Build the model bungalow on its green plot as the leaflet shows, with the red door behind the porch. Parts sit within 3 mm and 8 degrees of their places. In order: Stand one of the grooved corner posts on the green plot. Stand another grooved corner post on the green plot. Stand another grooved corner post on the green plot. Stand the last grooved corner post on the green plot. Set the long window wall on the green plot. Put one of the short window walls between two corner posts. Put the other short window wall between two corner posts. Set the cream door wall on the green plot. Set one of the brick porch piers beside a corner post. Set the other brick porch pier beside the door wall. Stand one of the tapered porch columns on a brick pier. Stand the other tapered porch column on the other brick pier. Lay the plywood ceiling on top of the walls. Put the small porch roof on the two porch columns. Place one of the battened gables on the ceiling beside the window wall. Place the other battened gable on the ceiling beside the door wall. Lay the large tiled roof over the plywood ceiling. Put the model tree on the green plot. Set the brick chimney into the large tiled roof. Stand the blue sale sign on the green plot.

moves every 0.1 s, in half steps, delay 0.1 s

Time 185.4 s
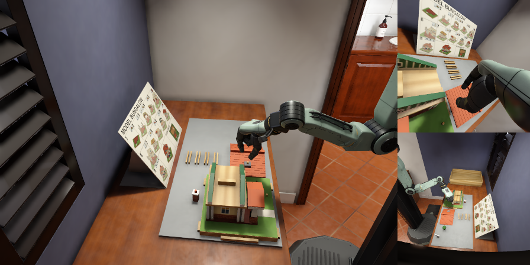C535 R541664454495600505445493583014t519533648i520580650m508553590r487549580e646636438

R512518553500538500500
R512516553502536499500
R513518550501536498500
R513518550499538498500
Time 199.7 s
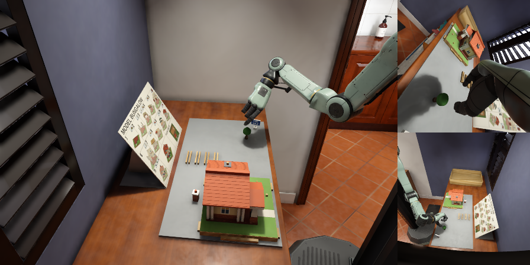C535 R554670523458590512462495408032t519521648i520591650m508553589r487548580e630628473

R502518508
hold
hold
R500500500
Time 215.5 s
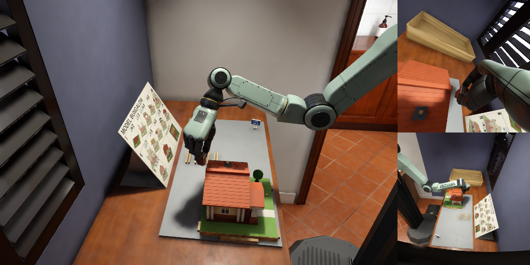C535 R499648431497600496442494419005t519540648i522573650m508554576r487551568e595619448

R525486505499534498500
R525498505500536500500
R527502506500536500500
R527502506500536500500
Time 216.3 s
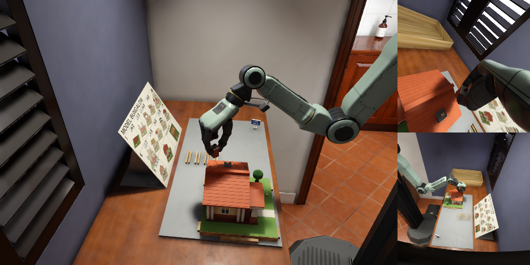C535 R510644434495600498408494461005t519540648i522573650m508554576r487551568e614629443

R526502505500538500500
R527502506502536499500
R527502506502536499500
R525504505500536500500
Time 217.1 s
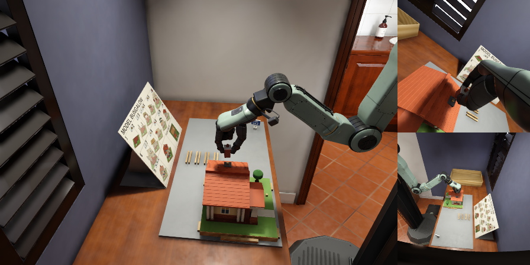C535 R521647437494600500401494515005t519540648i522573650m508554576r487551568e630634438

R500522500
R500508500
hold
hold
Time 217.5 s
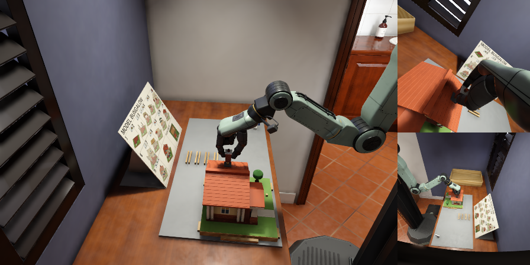C535 R522652437495600501402494517005t521539648i521573650m508554576r487551568e632634438

hold
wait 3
R500502500502498499500
R502504499
R502508499
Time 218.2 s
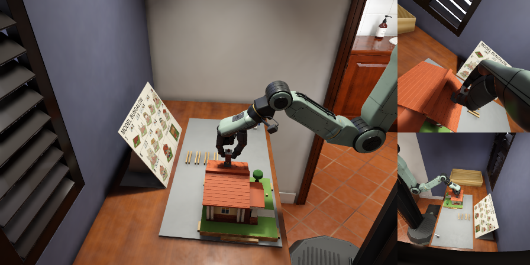C535 R522652437495600502401494516005t521539648i521573650m508554576r487551568e632634438

R500510500
R500510500
R500510500
R500510500
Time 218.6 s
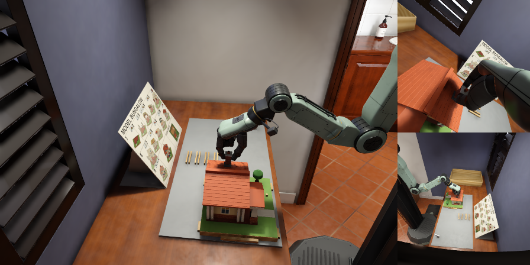C535 R522654437495600502401494516005t521539648i521573650m508554576r487551568e633635438

R500510500
R500510500
R500506500
hold
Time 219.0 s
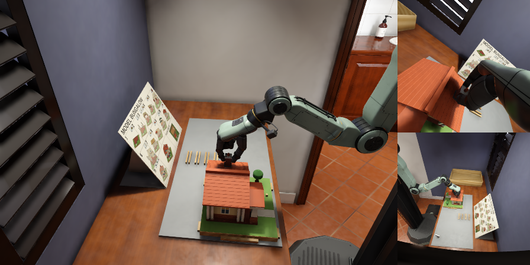C535 R522656437495600502401495516005t521539648i521573650m508554576r487551568e634635438

Rt501514496
hold
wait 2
Rt500507498i501492498
R500498500t501500500i500499500
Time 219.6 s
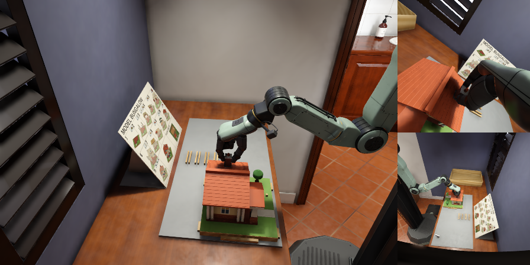C535 R522656437495600502401494516005t520539648i521573650m508554576r487551568e634635438

Rt500499500i500501500
R500498500
Rt500499500i500501500
hold
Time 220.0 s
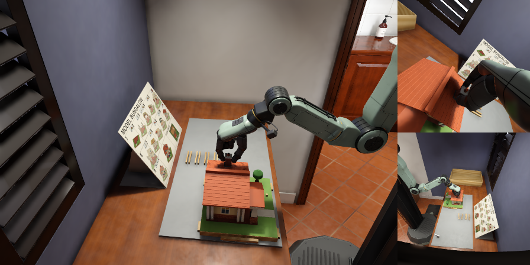C535 R522656437495600502401495516008t520537649i521575650m508554576r487551568e634635438

Rt500495500i499505500m500500501r500500501
Rt500493500i499507499m500501504r500498505
Rt499495500m500500506r500499506
Ri500503500m500499505r500499506
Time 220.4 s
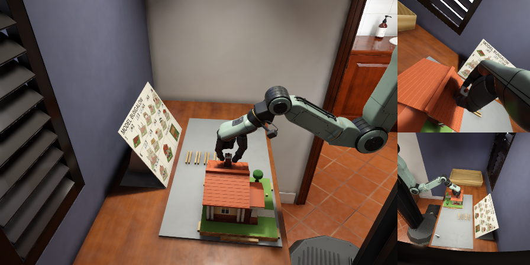C535 R522656437495600502401494516014t520533649i520579650m508554577r487551569e634635438

R500496500m500498508r500499506
R502480499r500499506
R501462502t500498500i499501500m500500506r500499504
R502446506t500495500i499505500
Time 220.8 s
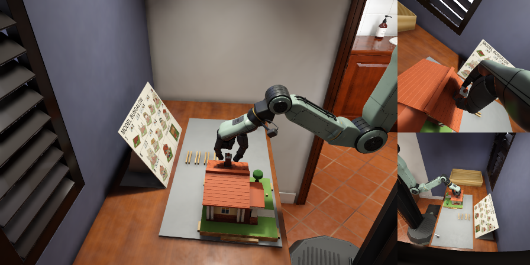C535 R522654437495600502401494516017t519531649i520582650m508552586r487549577e634635438

R507444515498500501500t500491500i499508500
R517470543494502502500t500489500i500510500r500500501
R530500572490504501500
R537518589488506502500
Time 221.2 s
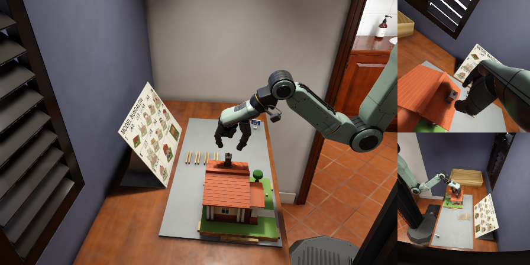C535 R524644441493600500402494517029t519523649i520590650m508553589r487549579e631634439

R540524592488506502500
R539528593488506502500
R538530591489506503500
R538530591489506503500
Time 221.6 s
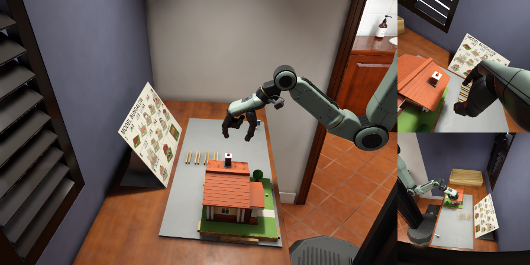C535 R532649461492599490402494521036t519519649i520594650m508553589r487549580e639635443

R540528592490506501500
R539528593490506501500
R539528593488506502500
R539528593488506502500
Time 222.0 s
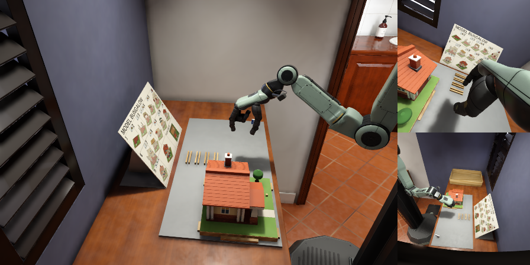C535 R541655481489598481404494526036t519519649i520594650m508553589r487549580e643636444

R538528591490506501500
R538528591490506501500
R540528590490506501500
R539528593488506502500
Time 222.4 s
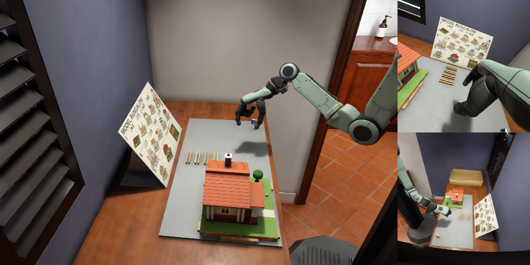C535 R549662501486595472405495530036t519519649i520594650m508553589r487549580e642635450

R539528593488506502500
R539528593490506501500
R540528590490508501500
R540528590490508501500
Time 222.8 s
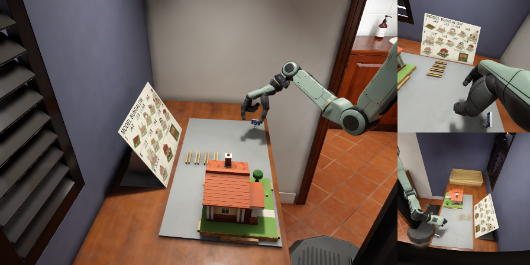C535 R558668521483592464406496535036t519519649i520594650m508553589r487549580e639633462

R538526591490506501500
R536524583490506501500
R531522574492506500500
R524518560494504502500
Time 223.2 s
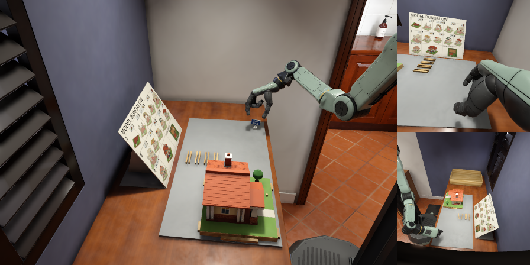C535 R566674541480588456408498539036t519519649i520594650m508553589r487549580e637628477

R520512544496502501500
R511506522
hold
hold
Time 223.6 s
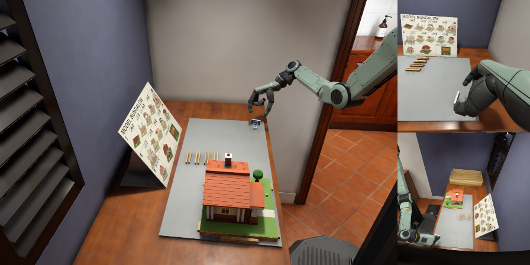C535 R571677551478585453409499541036t519519649i520594650m508553589r487549580e637623487

hold
R500500500
hold
hold
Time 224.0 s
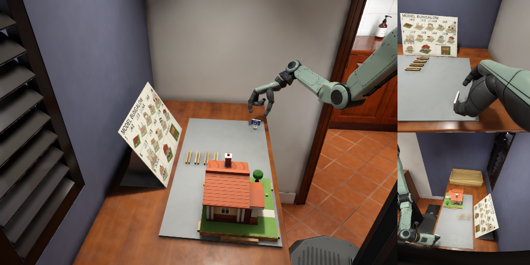C535 R570677550478586454409499541036t519519649i520594650m508553589r487549580e637623487

hold
hold
R497512497
R494526494
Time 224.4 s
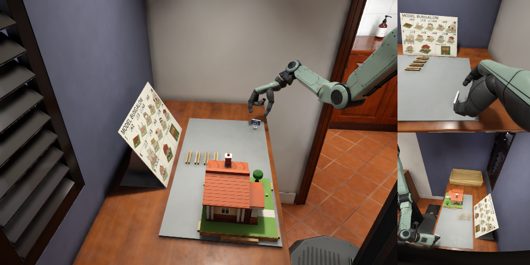C535 R570677551478586454409499541036t519519649i520594650m508553589r487549580e637623487

R491536490
R492538488499502498500
R494534487
R495528489500500500500t500503500i500498500
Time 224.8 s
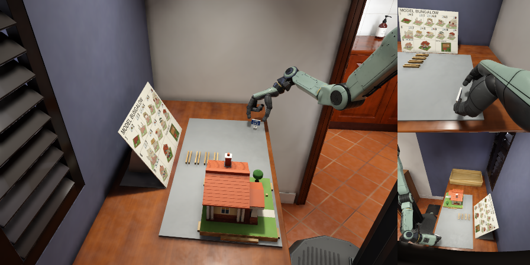C535 R569685548479586453409500542036t519519649i520594650m508553589r487549580e637623486

R498518492t500506500i500495500
R499508498t500506500i500495500
Rt500505500i500494500
R500500500t500504500i500494500
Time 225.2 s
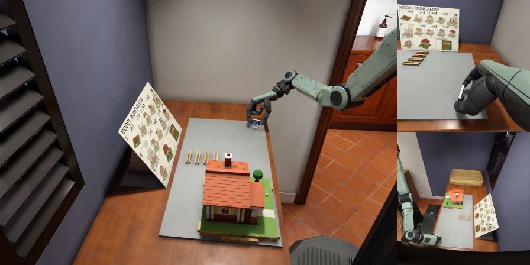C535 R568688547478586453409500541028t519524649i520589650m508553589r487549580e636624486

Ri500494500
Rt500499500i500499500
Rt501505499i501494499r500500499
Rt501512498i501489498m500500496r500500496
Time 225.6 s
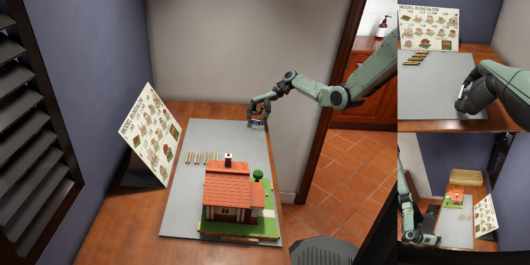C535 R568688547478586453409500541026t519525649i520586650m508553589r487549580e636624486

Rt501516497i502485497
Rr500500496
Rt501517497i502484497m500500496r500500497
Rt501516497i502484496r500500497
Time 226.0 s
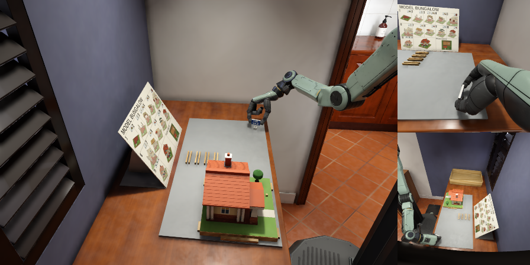C535 R568688547479586453409500541023t519527648i520584650m508553585r487549575e636624486

R499496498m500500496r500500497
R499480498m500500496r500501497
R499460498
R490448488500506500500m500500497r500501497
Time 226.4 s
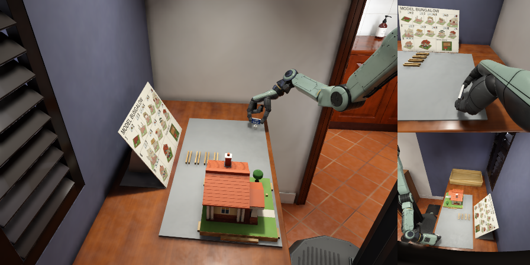C535 R568685547479586453409500542023t519526649i520584650m508553580r487549572e637624485

R478448475500512500500m500500497r500501497
R458462450500520500500
R441476428500530500500m500501498r500501498
R433482416499534502500
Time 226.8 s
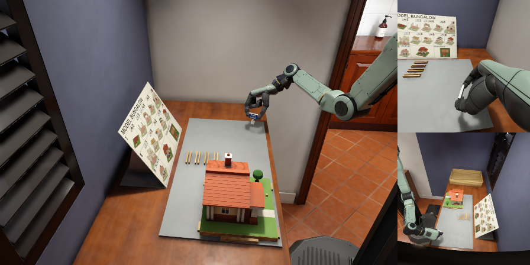C535 R561675539473586457415500552023t519526649i520584650m509553577r487551568e637628475

R431482416499536502500
R431482418501536502500
R434482420501534502500
R441484422501532502500
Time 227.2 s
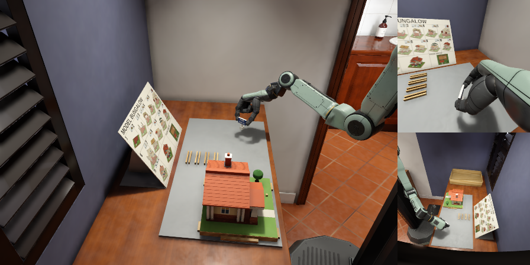C535 R545671522462586466432500574023t519526649i520584650m508554576r487551568e641634455

R447484422501532502500
R462484417499530502500
R481484410499530502500
R499486406500528500500
